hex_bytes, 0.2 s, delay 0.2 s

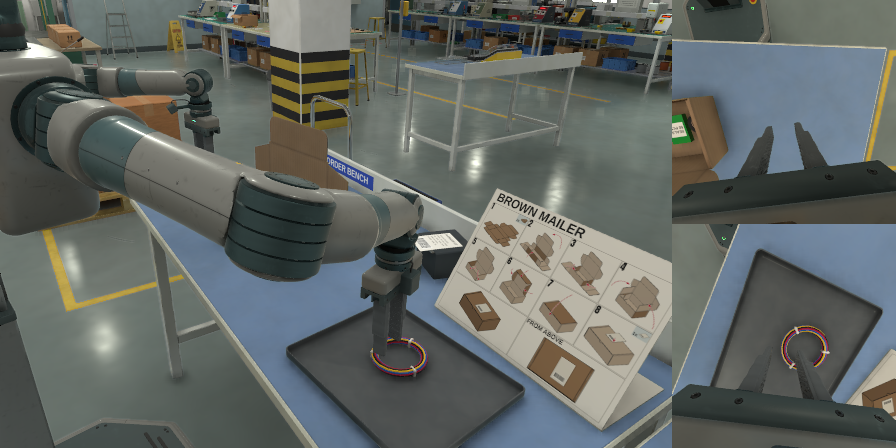R 104 604 763, 0 100 0, 60 0 80, 43. L -394 542 1514, 0 100 0, -69 0 73, 40. Base. Camera 684, 1 43 90, 100 -1 0

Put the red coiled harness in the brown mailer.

7FC80693B800800800A92800800800800800800B0B800800800
